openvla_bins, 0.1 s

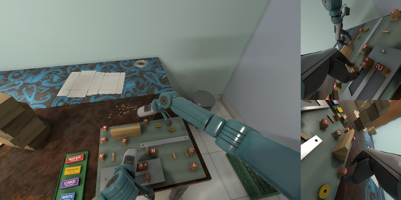R -25 101 754, 0 48 88, -100 -3 2, 19, tips 15 23 125, 15 71 125, 6 43 74. L -76 264 579, -11 59 80, -7 80 -60, 8, tips 15 -30 124, 15 -62 125, 7 -45 63. Base. Camera 1420, 0 -70 -72

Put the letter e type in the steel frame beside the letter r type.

128 128 128 128 128 128 51 128 128 128 128 128 128 128 128 128 130 131 129 129 119 119 0 128 128 128 128 128 128 128 128 128 128 128 128
